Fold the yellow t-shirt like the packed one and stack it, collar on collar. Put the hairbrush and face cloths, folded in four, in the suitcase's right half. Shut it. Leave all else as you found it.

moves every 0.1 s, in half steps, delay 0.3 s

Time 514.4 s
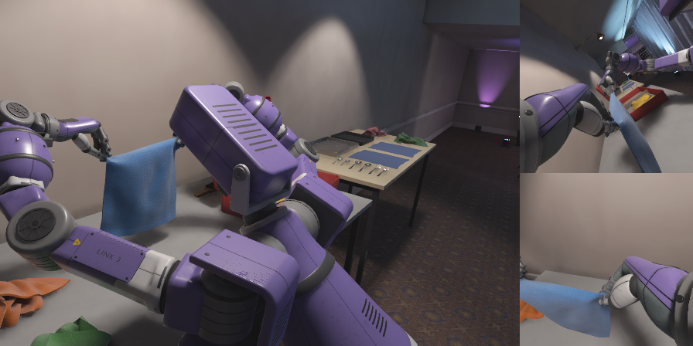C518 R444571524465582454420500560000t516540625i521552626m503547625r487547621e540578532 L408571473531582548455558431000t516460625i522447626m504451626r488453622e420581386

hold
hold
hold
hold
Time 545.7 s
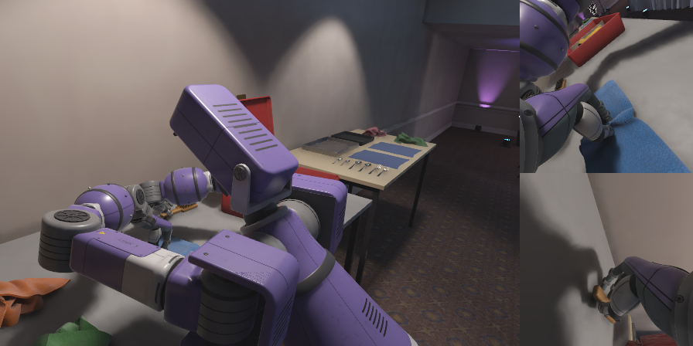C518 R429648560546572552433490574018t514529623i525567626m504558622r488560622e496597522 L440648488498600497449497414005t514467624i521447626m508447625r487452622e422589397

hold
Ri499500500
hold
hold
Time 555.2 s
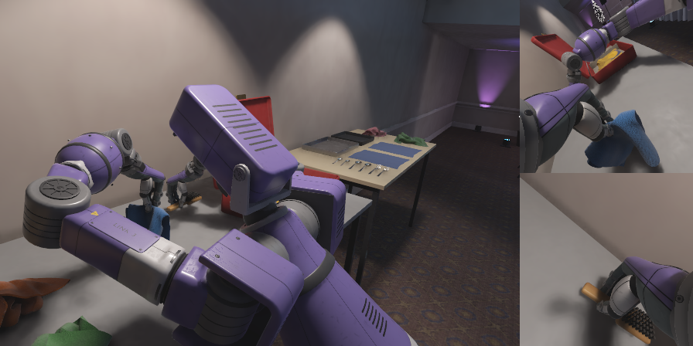C518 R437638558500600500411500546015t516529624i522559626m504559625r488559621e532595533 L436608483502600503451503413004t513466625i521447626m503447627r487452622e423571389

hold
hold
hold
hold
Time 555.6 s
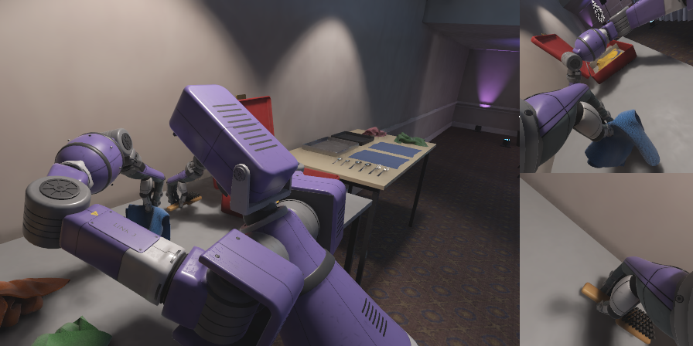C518 R437638558500600500411500546015t516529624i522559626m504559625r488559621e532595533 L436608483502600503451503413004t513466625i521447626m503447627r487452622e423571389

hold
hold
hold
Rt503545477m501486493r500494498
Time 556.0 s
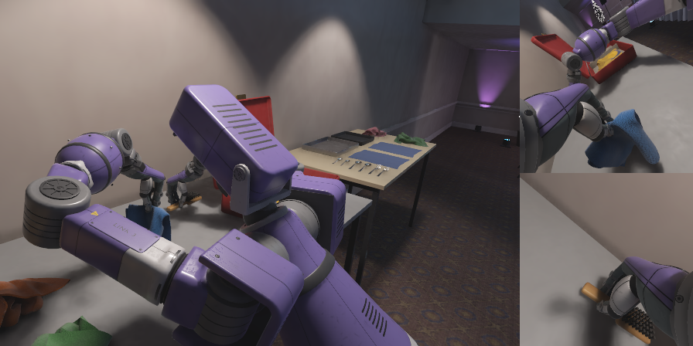C518 R437638558500600500411500546015t516529624i522559626m504559625r488559621e532595533 L436608483502600503451503413004t513466625i521447626m503447627r487452622e423571389

hold
hold
hold
hold
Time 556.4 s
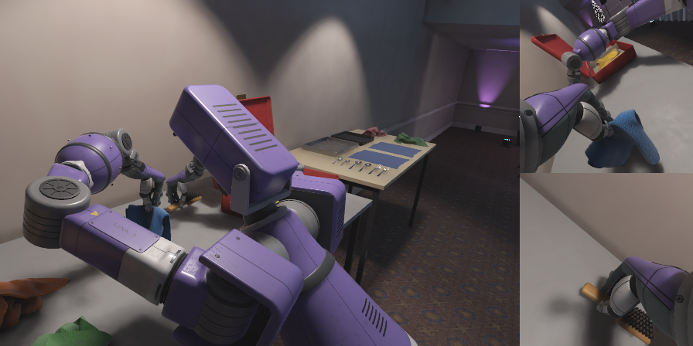C518 R437638558500600500411500546015t516529624i522559626m504559625r488559621e532595533 L436608483502600503451503413004t513466625i521447626m503447627r487452622e423571389

hold
hold
hold
hold
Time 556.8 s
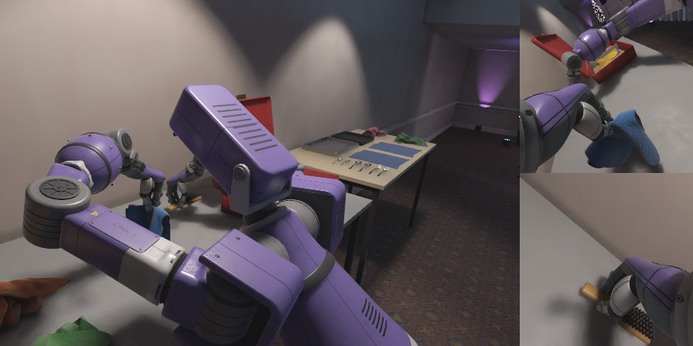C518 R437638558500600500411500546015t516529624i522559626m504559625r487559621e532595533 L436608483502600503451503413004t513466625i521447626m503447627r487452622e423571389

R502488490500492500500 L491494487500498500500
R506474479500486500500 L481486471502496499500
R506460468502478499500e512482501 L473478455502492499500e492488453
R508452458502472499500 L466474445502490499500e493486441
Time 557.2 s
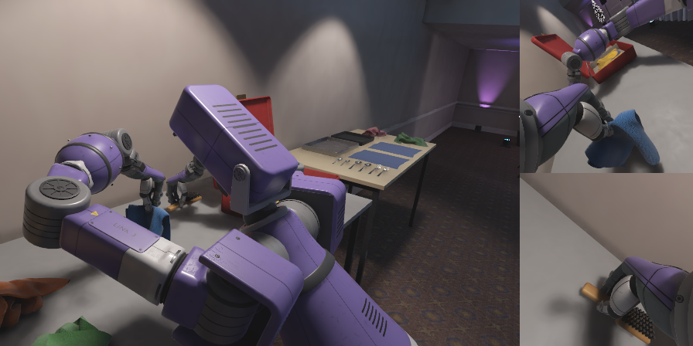C518 R437638558500600500411500545015t516529624i522559626m504559625r487559621e532595533 L436608482502600503452503413004t513466625i521447626m503447627r487452622e423571389

R510448453500470500500 L462472441502490499500e494490438
R509450451499470498500 L462474441502492499500e496496437
R508454449499468498500 L463474443502490499500
R508458447500468500500 L466474443502490499500
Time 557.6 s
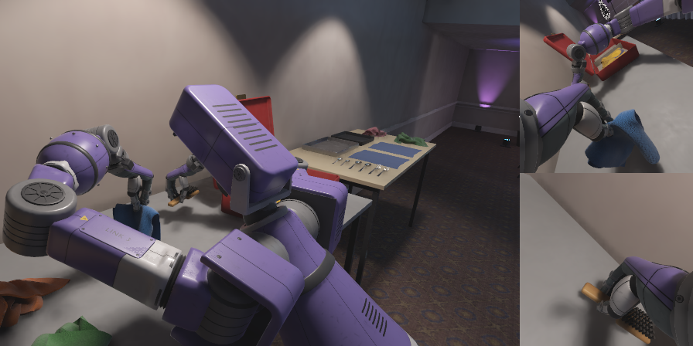C518 R439629551500600501404499529015t516529624i522559626m504559625r487559621e535592533 L430604473502600504457505410004t513466625i521447626m503447627r487452622e421569379

R508462443498466501500 L466476445500490500500
R508468443497468499500 L469478451500492500500
R506472444499468498500t503545477r501493497 L470478452500494500500e505496460
R504472440500468500500 L471478454502494499500e506496462
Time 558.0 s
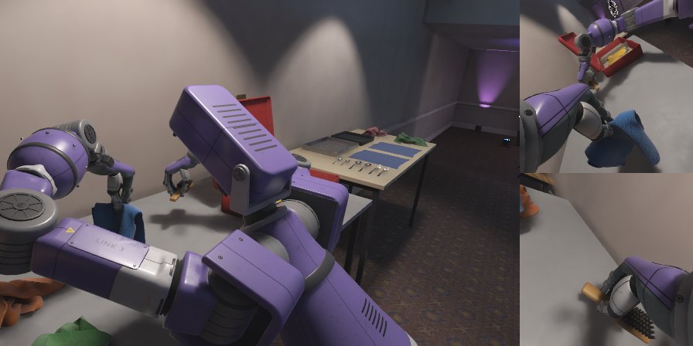C518 R440620540500600501400500507015t516529624i522559626m504559625r487559621e536590533 L422598461502600506463507407004t512466625i521447626m503446627r487452623e420569367

R505474437500468500500 L472480456502492499500e507496463
R504476436500468500500 L473482458502492499500e506500466
R503480438500470500500 L474482461500492500500e507496470
R504486445499472498500 L479484466500494500500
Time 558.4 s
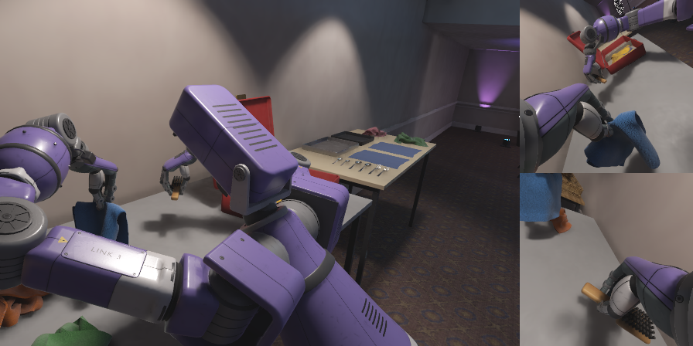C518 R442614527500600500401500483015t516529624i522559626m504559625r488559621e536589533 L416594451502600508468508406004t512466625i521448626m503446627r487452623e421568358

R503490456499478498500 L486488476500496500500
R500494469500484500500 L489492483
R501496484 L494496492500498500500
hold
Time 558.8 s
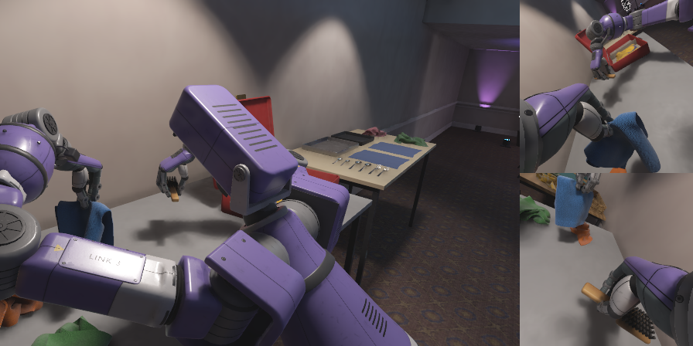C518 R443610515500600500407500462015t516529624i522559626m504559625r488559621e533588533 L411590443502600508473509404004t512466625i521448626m503446627r487452623e422568351

R500500500
hold
hold
hold
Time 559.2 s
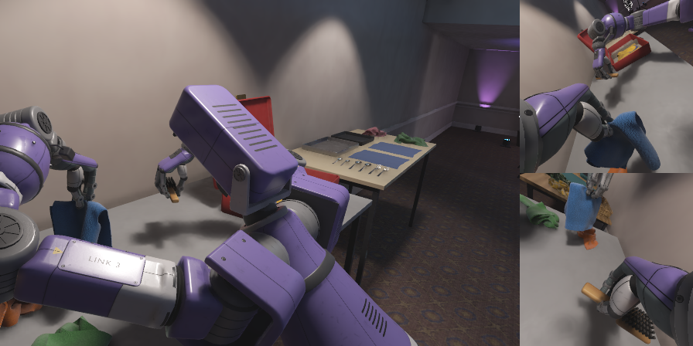C518 R443609512500600500409500458015t516529624i522559626m504559625r488559621e532587533 L410589441502600509474509404004t512466625i521448626m503446627r487452623e423568350

hold
hold
hold
hold
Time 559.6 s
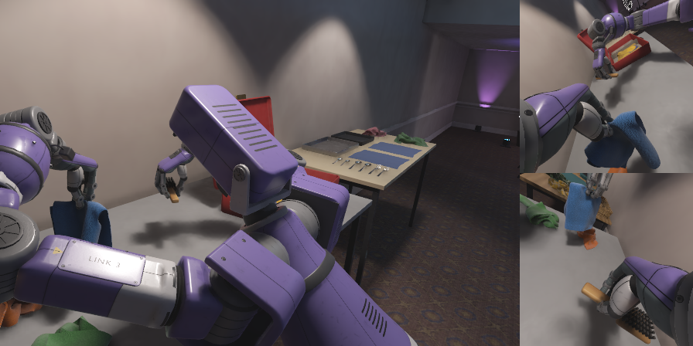C518 R443610512500600500409500458015t516529624i522559626m504559625r488559621e531587533 L410589441502600508474509404004t512466625i521448626m503446627r487452623e423568350

B498498499
B495493495
L503500501 B490488491
B486482488
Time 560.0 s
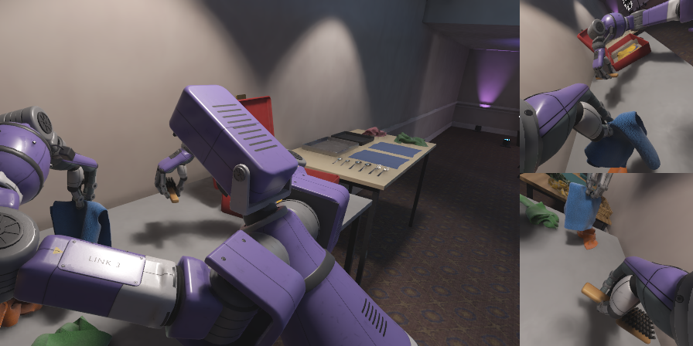C518 R443610512500600500409500458015t516529624i522559626m504559625r488559621e531587533 L410589441502600509474509404004t512466625i521448626m503446627r487452623e423568350

B481477485
B478473482
Rt502544477 B475470479
B473467476
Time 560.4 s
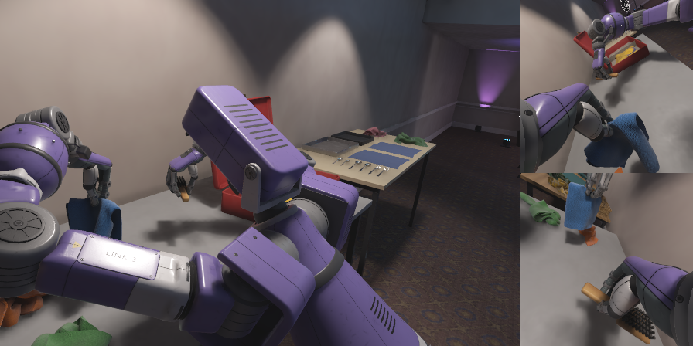C518 R452610518500600500408500460015t516529624i522559626m504559625r488559621e540587536 L417590448502600509472509405004t512466625i521448626m503446627r487452623e427568355

B471465475
B470463474
B469463474
B470464475
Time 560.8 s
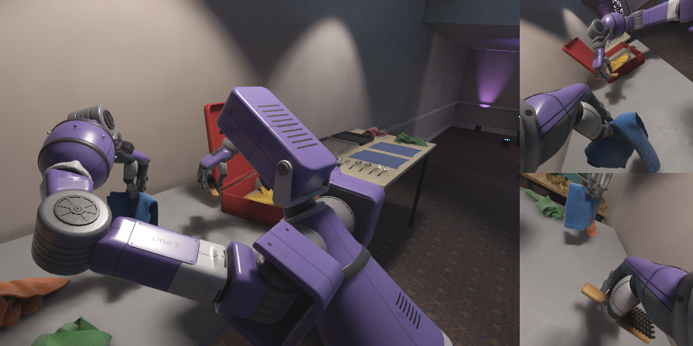C518 R475610530500600500406500466015t515529624i522559626m504559625r488559621e562587542 L436590463503600508466509407004t512466625i521448626m503446627r487452623e439568368

B472466476
B474468478
B476470479
B479474482
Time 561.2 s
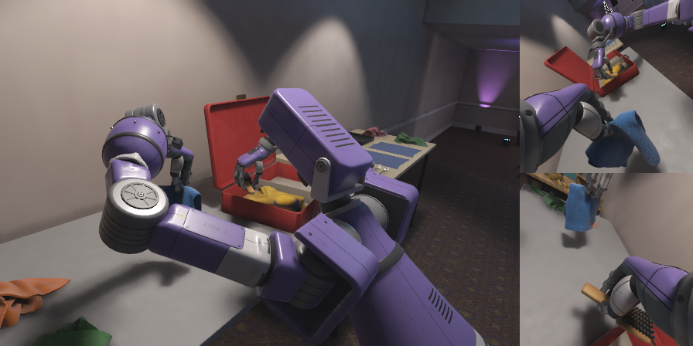C518 R504610543500600500404500473015t515529624i522559626m504559625r488559621e591587548 L460589479503600508459509409004t512466625i521448626m503446627r487452623e455568384

B483479485
B487484489
B491489492
B495494496
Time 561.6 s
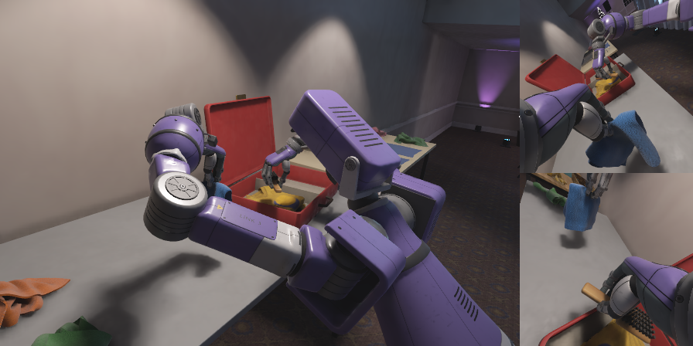C518 R526610551500600500402500479015t515529624i522559626m504559625r488559621e615587552 L478589490503600508453508412004t513466625i521447626m503446627r487452623e469568396

B499497499
B501497500
B502495499
B502491499
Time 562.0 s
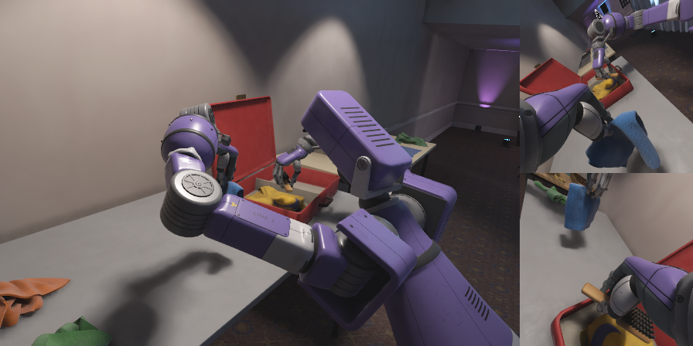C518 R534610554500600500402500481015t515529624i522559626m504559625r488559621e625587553 L485589493504600508452508413004t513466625i521447626m503446627r487452623e475568401

B502488499
B503485499
B504483499
B505480499
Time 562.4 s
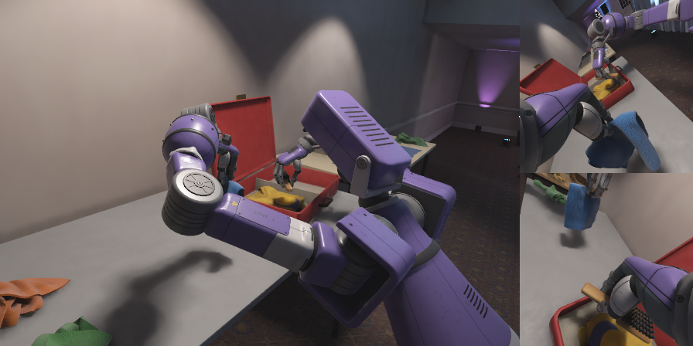C518 R535610556500600500402500481015t515529624i522559626m504559625r488559621e626587555 L486589496504600508452509413004t513466625i521447626m503446627r487452623e476568403

B505478498
B506476498
B506474498
B507471498
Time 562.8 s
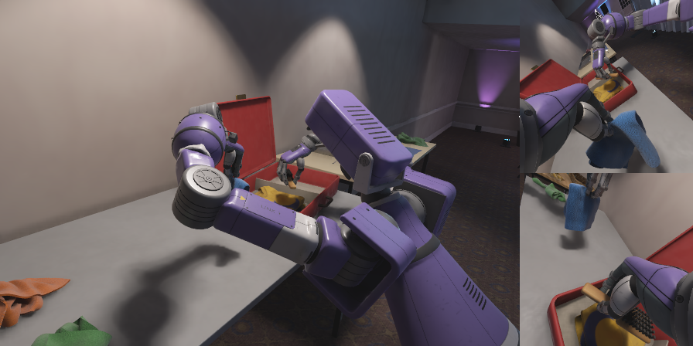C518 R538610563500600500402500482015t515529624i522559626m504559625r488559621e629587561 L489590503504600508451509413004t513466625i521447626m503446627r487452623e479568410

B507469497
B507467497
B508466497
B509464497
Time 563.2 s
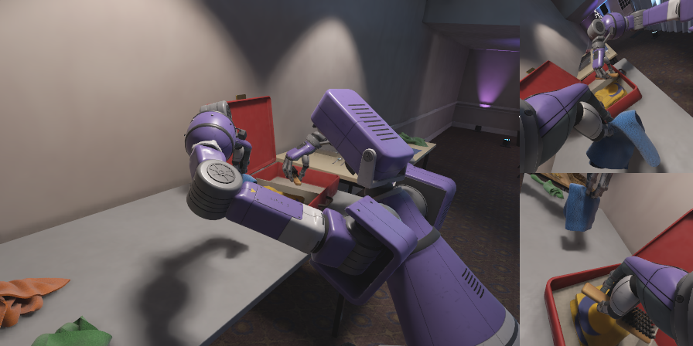C518 R545610574500600500402500482015t515529624i522559626m504559625r488559621e635587571 L495589514504600508451509413004t513466625i521447626m503446627r487452623e484568421

B509463497
B509462497
B509462497
Rt502544478i497471485m500485492r501493497 B509460497
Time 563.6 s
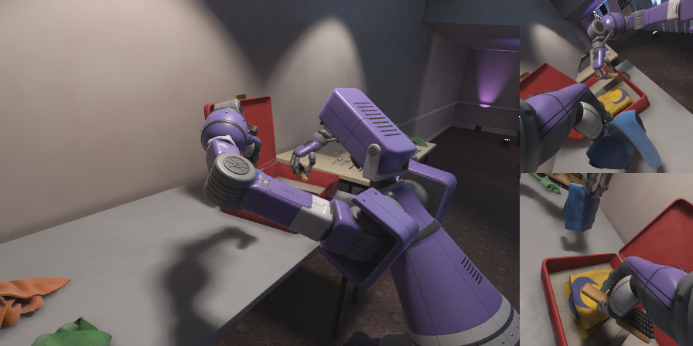C518 R553610589500600500401500483015t515529624i522559626m504559625r488559621e643587584 L502589529504600508450509414004t513466625i521447626m503446627r487452623e490568435

B509460497
B510458497
B510459497
Rm502487493 B509460496
